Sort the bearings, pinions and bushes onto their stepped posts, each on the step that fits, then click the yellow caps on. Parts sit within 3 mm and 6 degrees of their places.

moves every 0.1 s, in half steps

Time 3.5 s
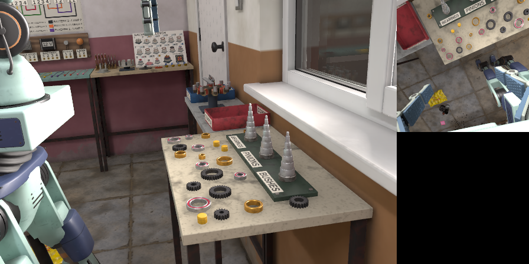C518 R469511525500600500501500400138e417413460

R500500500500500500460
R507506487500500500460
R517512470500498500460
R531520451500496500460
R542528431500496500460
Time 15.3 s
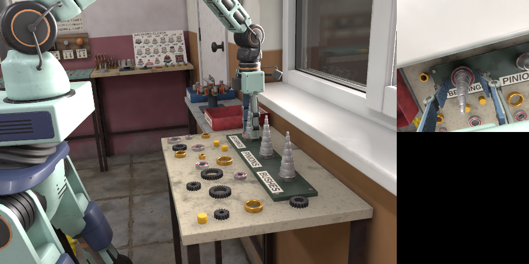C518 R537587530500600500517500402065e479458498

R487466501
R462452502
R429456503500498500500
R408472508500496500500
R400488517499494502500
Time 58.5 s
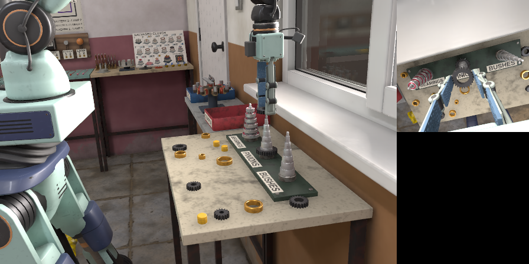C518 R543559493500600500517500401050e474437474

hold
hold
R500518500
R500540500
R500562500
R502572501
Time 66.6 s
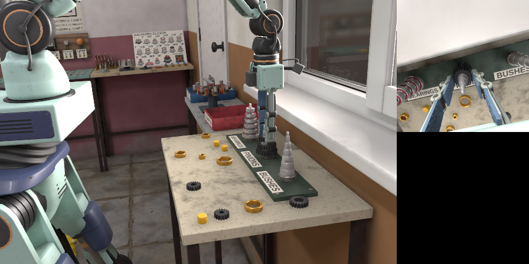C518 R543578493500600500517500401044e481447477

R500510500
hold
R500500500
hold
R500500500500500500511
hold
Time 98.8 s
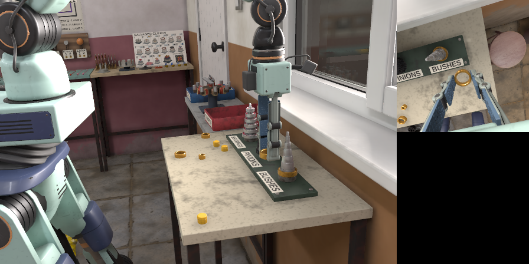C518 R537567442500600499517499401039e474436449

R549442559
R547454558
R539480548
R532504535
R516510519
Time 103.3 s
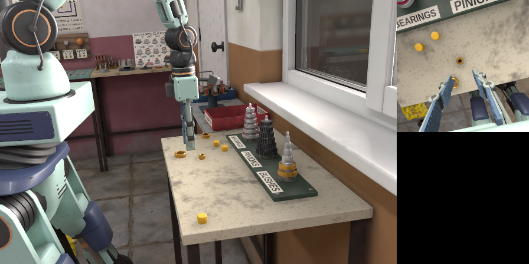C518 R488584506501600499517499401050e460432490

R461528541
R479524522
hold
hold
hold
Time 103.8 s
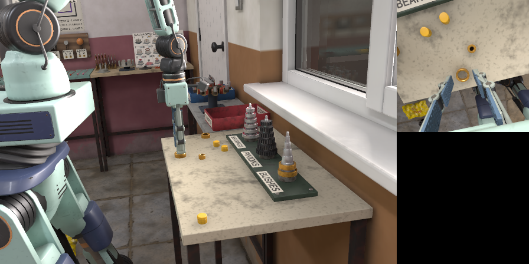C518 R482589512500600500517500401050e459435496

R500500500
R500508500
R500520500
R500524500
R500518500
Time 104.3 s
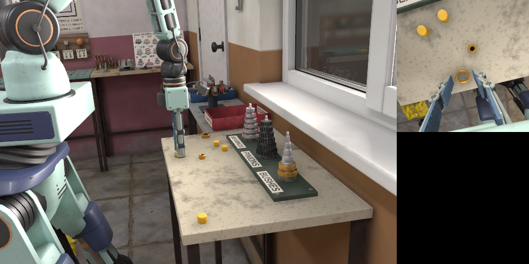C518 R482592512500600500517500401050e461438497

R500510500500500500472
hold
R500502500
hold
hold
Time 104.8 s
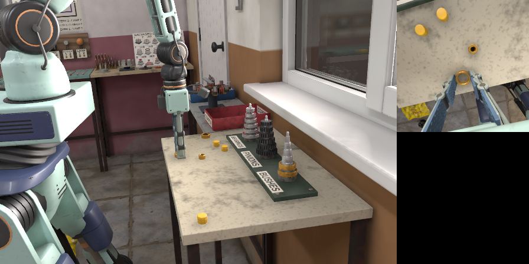C518 R482594512500600500517500401033e462439498

hold
hold
R506474495
R518450486
R540440467
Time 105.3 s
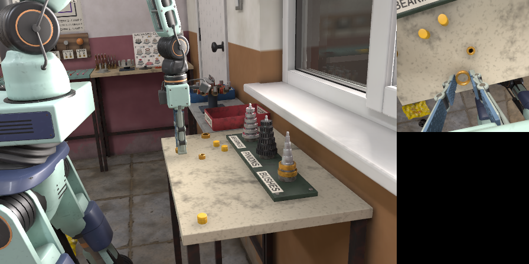C518 R484588510500600500517500401033e460435494

R562442451
R575450440
R578460435
R581464435
R583462436
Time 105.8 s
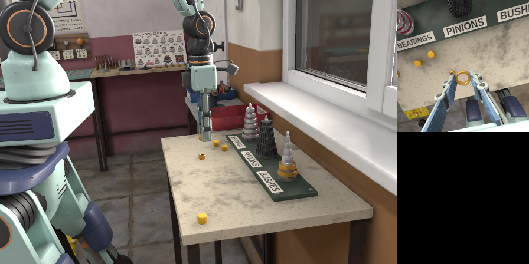C518 R503575494500600500517500401033e462429477

R580462437
R580464437
R581464435
R581464435
R580464437
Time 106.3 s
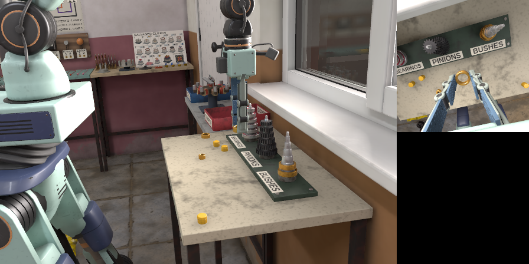C518 R526565476500600500517500401033e467430466

R578466435
R578470435
R579476438
R564490448
R543506464
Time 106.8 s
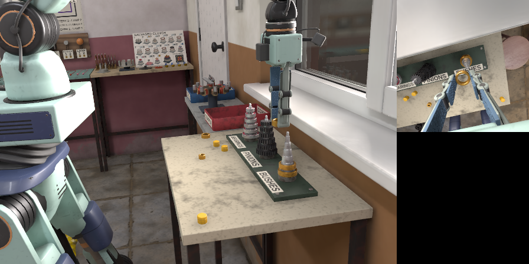C518 R546558459499600500517500401033e475436458

R522508484
R507502497
hold
hold
R500516500
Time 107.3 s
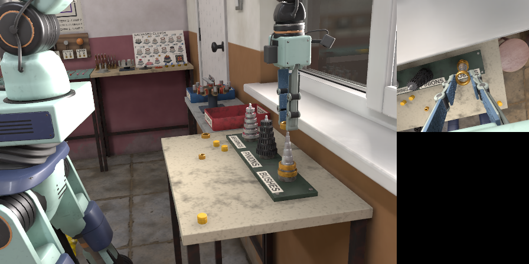C518 R549559457500600500517500401033e477438457

R500532500
R500548500
R500558500
R500556500
R500546500
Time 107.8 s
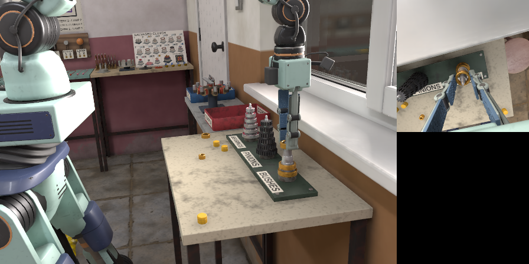C518 R549571457500600500517500401033e482444457

R498532499
R500524500
R499522502
R500518500
R500510500
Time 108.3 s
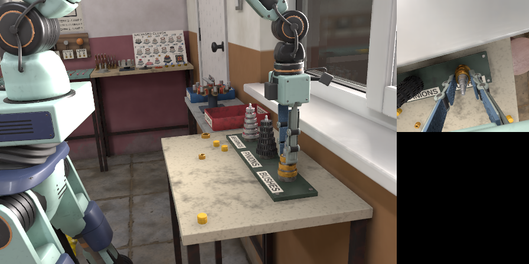C518 R549579457500600500517500401033e485448457

hold
hold
R500502500500500500512
hold
R500500500
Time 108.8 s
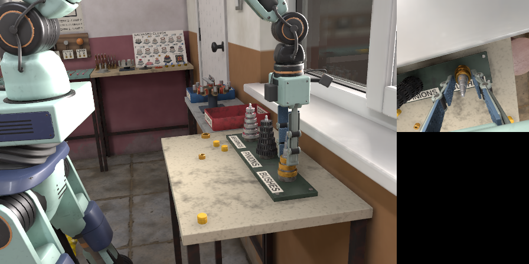C518 R549579457500600500517500401045e485449457

hold
R497486500
R494462498
R480446498
R457446494
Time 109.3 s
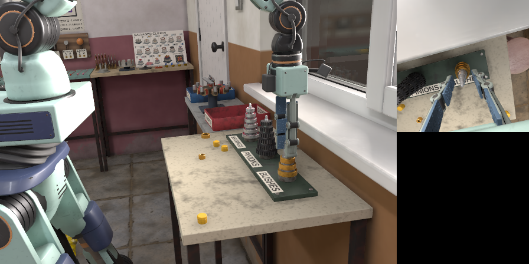C518 R547572456500600500517500401045e481443457

R443462508
R440482536
R443500565
R452510584
R458516593
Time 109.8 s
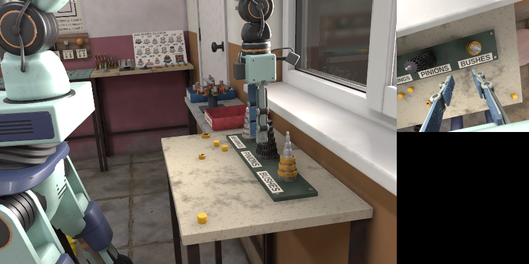C518 R533568466501600500517500401045e472434463

R462518598
R465520598
R463520596
R463520596
R465518598
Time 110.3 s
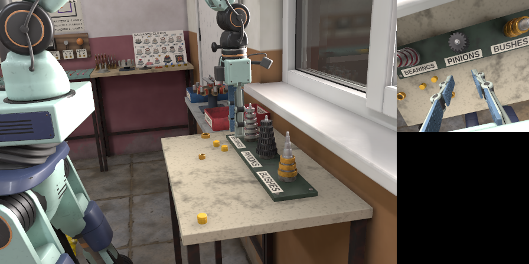C518 R522574496500600499517499401045e469435478

R465518598
R465518598
R463518599
R465518598
R463520596
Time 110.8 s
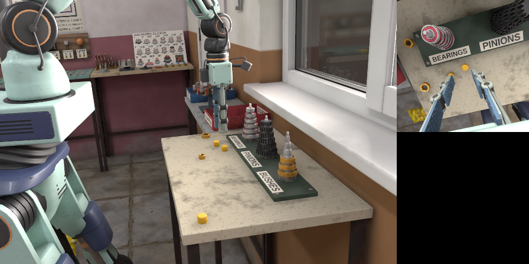C518 R512579523500600499517499401045e466440494

R465518598
R464520595
R464526595
R469530581
R479534556
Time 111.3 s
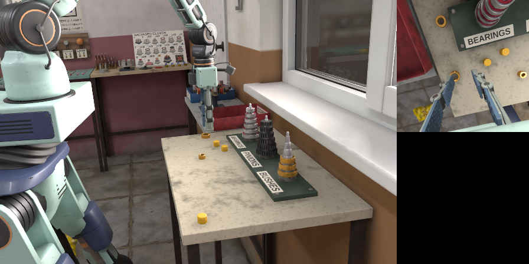C518 R503585548500600499517499401045e462448510

R488528531
hold
hold
R501500498
hold
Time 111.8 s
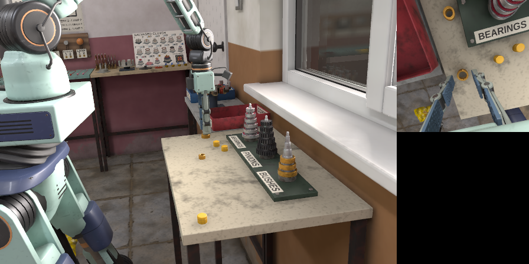C518 R501589552500600500517500401045e462451513

R500508500
R500520500
R500524500
R500518500
R500508500500500500472
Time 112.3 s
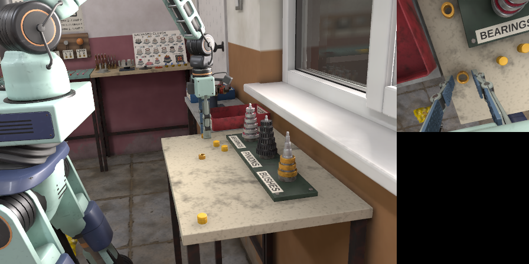C518 R501593552500600500517500401045e463454514

R500504500
hold
R500502500
hold
hold
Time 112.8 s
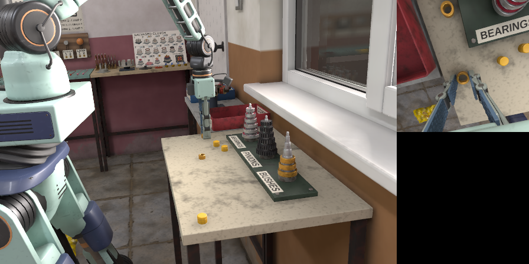C518 R501594552500600500517500401029e463454514

hold
hold
R505476493
R510452483
R521442456
R533446433
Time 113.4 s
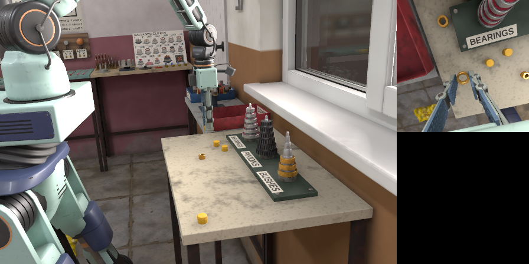C518 R504585548501600500517500401029e462448509

R542456417
R544464411
R545470409
R547470411
R547470411
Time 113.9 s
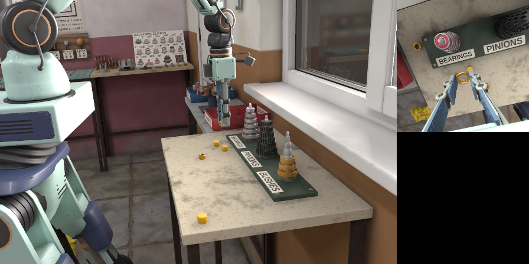C518 R516575524500600500517500401029e466439493

R545470409
R547470411500500500500
R547470411
R546470412
R547470411
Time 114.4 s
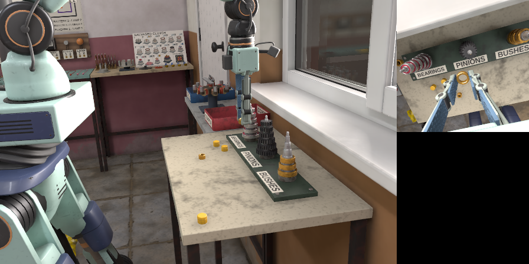C518 R529566496500600500517500401029e469435477

R545470409
R547470411
R547472411
R545476409
R545482409
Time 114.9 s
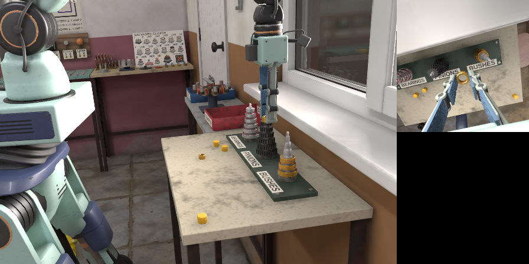C518 R541559473500600500517500401029e472434465

R546488412
R536500430
R524510449
R513508475
hold
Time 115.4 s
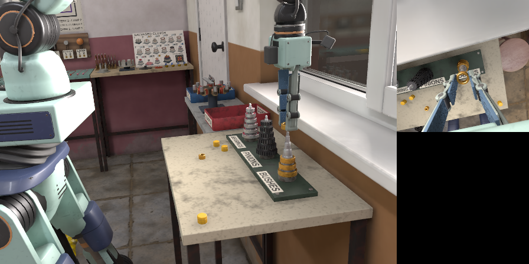C518 R549559456500600500517500401029e477438457

R502498501
hold
R500504500
R500522500
R500540500
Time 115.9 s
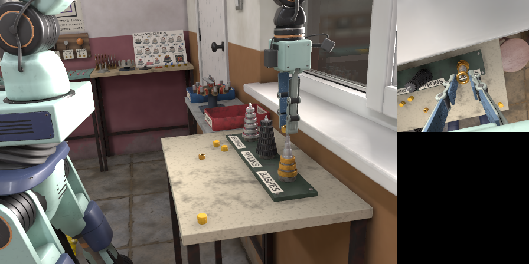C518 R549562457500600500517500401029e478439457

R500552500
R500554500
R500542500
R500528500
R500522500
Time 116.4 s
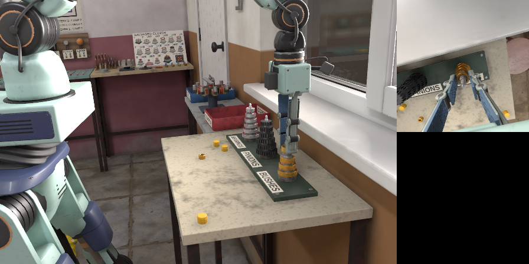C518 R549573457500600500517500401029e483445457

R500520500
hold
hold
R500502500
hold
R500502500500500500511
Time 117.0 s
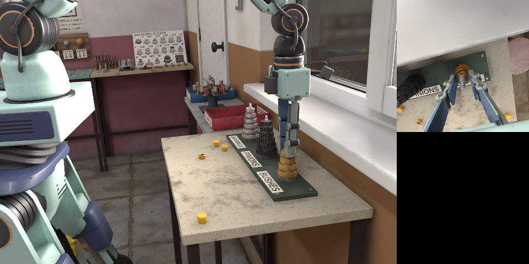C518 R549575457500600500517500401029e484446457

hold
hold
hold
R500496500
R493478500500504500500
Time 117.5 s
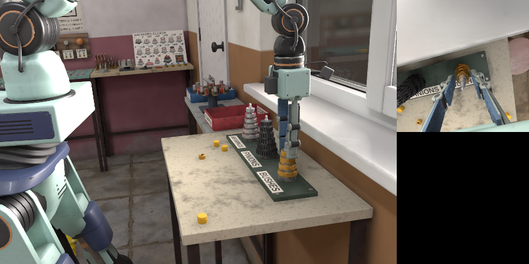C518 R549575457500600500517500401040e483446457

R481460499500510500500
R462456498500522500500
R444464502500530500500
R437476529500534500500e457456533
R440484556499534502497
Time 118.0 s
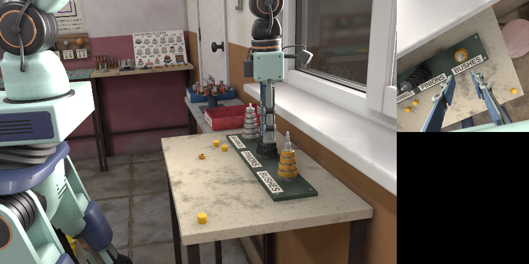C518 R538566459501600500495500400040e473435461

R447490580499536502500
R456492589500536503500
R462494594502534501500
R466496596500534500500
R466496596499534502500
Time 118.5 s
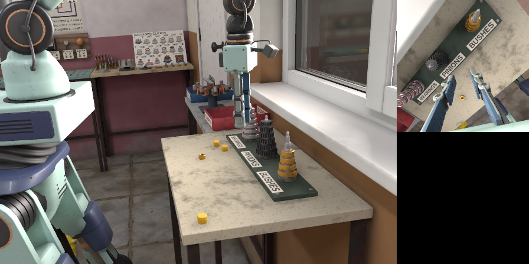C518 R525563486501600500460500408037e465430476

R467496597500536503500
R472498598502536501500
R476502596500534500500
R482508600500534500500
R491512602500534500500
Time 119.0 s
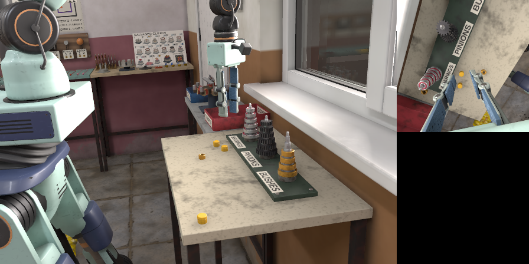C518 R519564513500600499432499427037e459432491

R501520599500534500500
R510526596502536501500
R524534591503536500500
R534540586501534498500
R543544580501534498500
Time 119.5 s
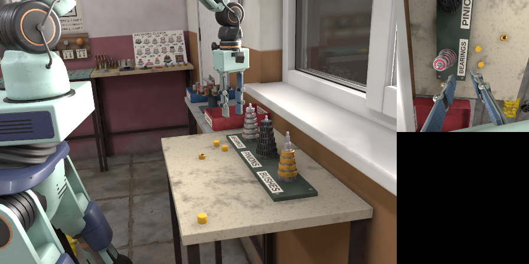C518 R525573539500600499411499454037e462446508

R549550577501534498500
R549554569501534498500
R547556565501534498500
R535550547501526498500
R521542530503516500500
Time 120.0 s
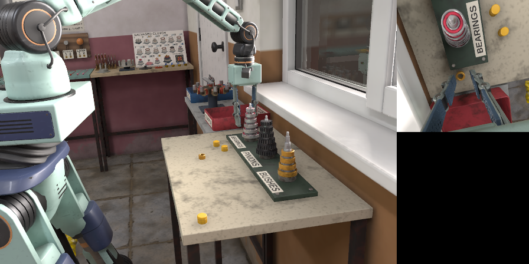C518 R536587555499600499402499480037e469471519

R513522512504508498500
R505506503
R500500500501500498500
hold
R501502498
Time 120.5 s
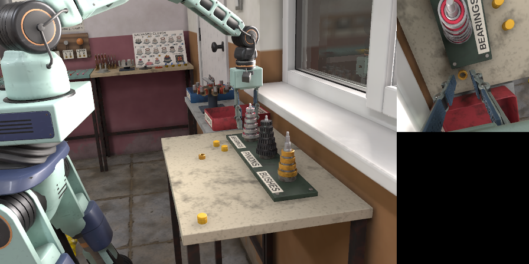C518 R537589556500600500402500483037e470474520

R503512500
R503524500
R500522500
R500512500500500500475
R500506500
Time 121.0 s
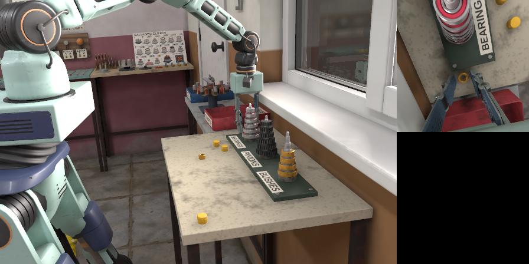C518 R537593556500600500402500483035e471477520

R500504500
R500502500
hold
hold
hold
hold
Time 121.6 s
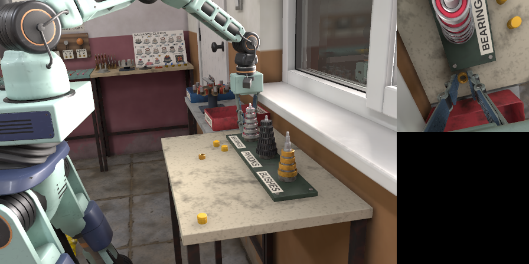C518 R537593556500600500402500483024e471477520

R496478495500496500500
R490454486500490500500
R479436468500478500500
R467432450499466502500
R458434435499462502500
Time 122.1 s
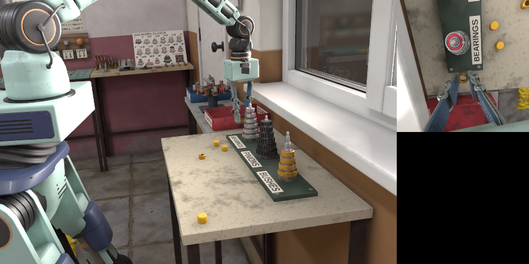C518 R531579548500600501407501464024e467462516

R455442429499462502500
R457450423499462502500
R464454420499462502500
R473458414499462502500
R484462410499462502500
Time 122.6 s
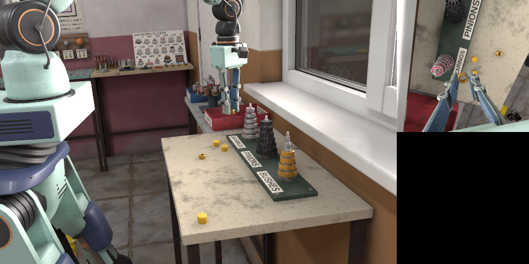C518 R521566526500600501426501433024e461439501

R497468404497462500500
R508474403499462502500
R518480402499462502500
R528484402500462500500
R533486406500460500500
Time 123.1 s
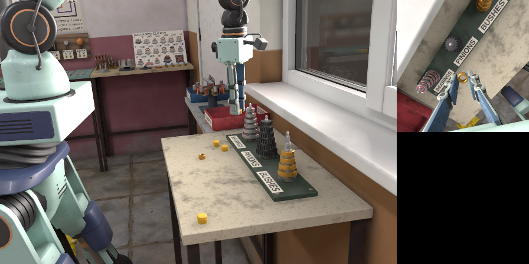C518 R525560499500600500455501411024e462431484

R538488406499462502500
R542490410498462499500
R547492411498462499500
R550494413498462499500
R553496415500462500500
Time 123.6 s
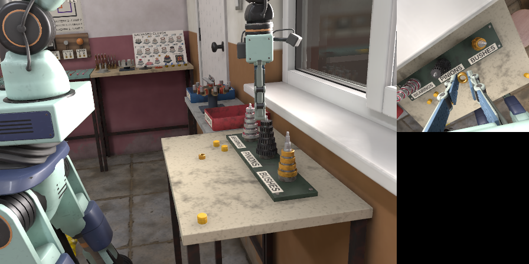C518 R537558474500600500490500400024e468432470

R555498416500462500500
R555500419500464497500
R543504437500472497500
R529506457500482500500
R515504479500490500500
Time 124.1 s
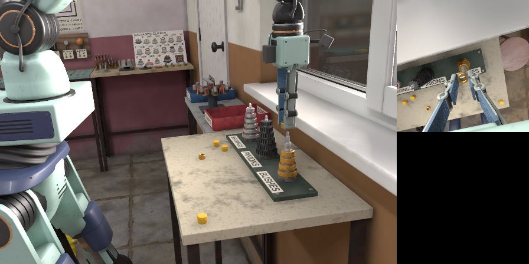C518 R549559457500600500516500401024e476438459

hold
R500500500498500499500
hold
R500502500
R500514500
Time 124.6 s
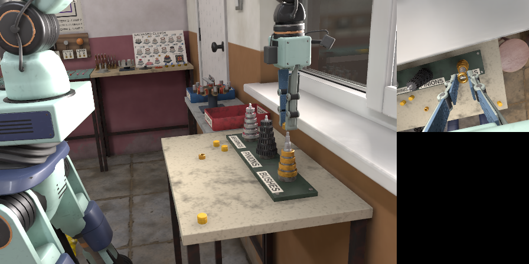C518 R549559456500600500517500401024e477438458

R500528500
R500536500
R500536500
R500530500
R500524500
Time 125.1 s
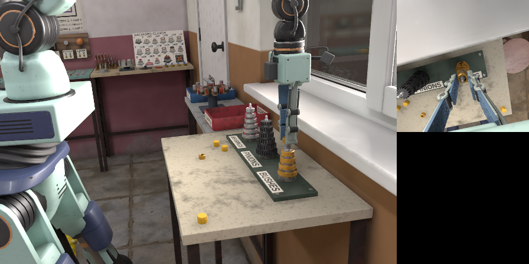C518 R549568457500600500517500401024e480442458

R500522500
R500520500
R500512500
hold
hold
